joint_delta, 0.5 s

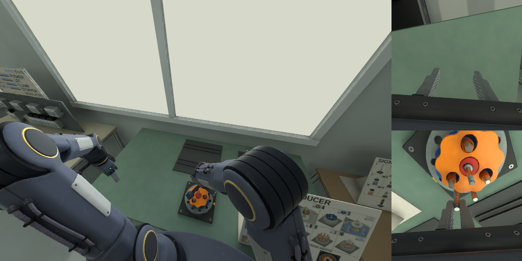R joints -64 52 -24 110 -22 34 95, 376 35 103, 26 -15 -95, 50 86 0, 11. L joints 23 7 -27 107 -13 52 -58, 278 500 181, 0 0 -100, 26 97 0, 60. Torso joints 588. Base. Camera 54 24 761, 73 19 -65, 25 -97 0

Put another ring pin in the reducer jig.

R504540497503500459513489 B500500500
